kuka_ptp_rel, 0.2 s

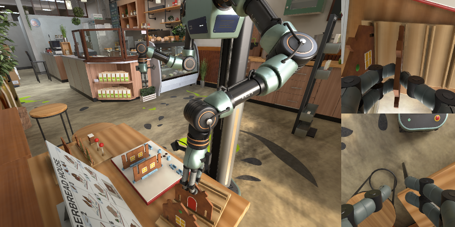R joints -2 -4 117 -5 -115 -92, 389 -222 260, 0 0 -100, 0 100 0, 17, tips 0 -18 146, 12 17 147, -12 17 147. L joints -17 48 85 46 -66 35, 340 531 131, 7 5 -100, -78 -62 -8, 0, tips 0 9 145, 12 -9 146, -12 -9 147. Torso joints 918. Base. Camera 493 872 546, -22 -88 -42, -97 26 -2

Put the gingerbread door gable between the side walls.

R: PTP_REL {A1 0.05, A2 0.11, A3 -0.08, A4 0.15, A5 0.00, A6 0.07}
R: GRIP(17.7)
L: PTP_REL {A1 -1.18, A2 1.41, A3 6.29, A4 -0.39, A5 -3.06, A6 3.42}
